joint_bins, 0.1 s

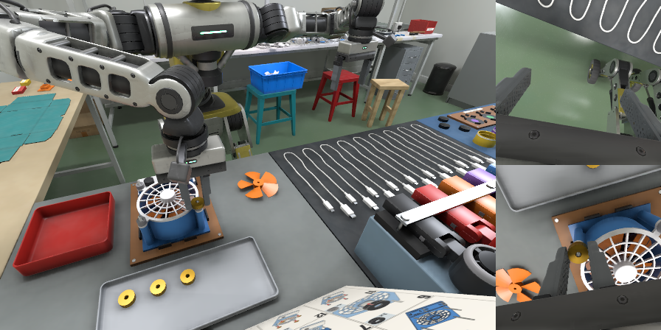R joints 103 42 -110 99 -83 77 -116, 459 -191 895, 0 0 -100, -16 -99 0, 24. L joints 124 100 -107 132 -83 106 -146, 266 381 972, 0 0 -100, 0 -100 0, 110. Torso joints 367. Base. Camera 789 -259 1223, -70 38 -60, 47 88 0

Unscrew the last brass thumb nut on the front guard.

129 128 126 128 128 127 95 0 128 128 128 128 128 128 128 255 128 128 128 128
